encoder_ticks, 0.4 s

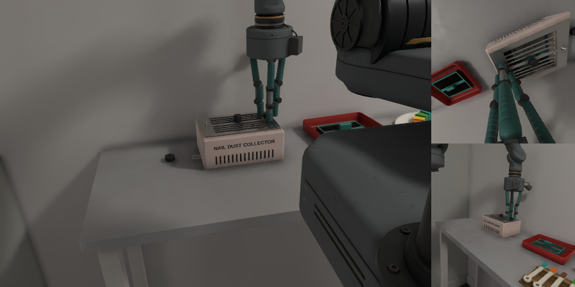R joints -25 22 40 100 -12 46 151, 591 94 99, 0 0 -100, -37 93 -1, 24. Torso joints 777. Camera -187 321 417, 89 -11 -44, -15 -99 -5
1758,2293,2507,3184,1907,2572,3762,24,777

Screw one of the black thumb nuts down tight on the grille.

1753,2300,2508,3182,1907,2573,3803,37,777
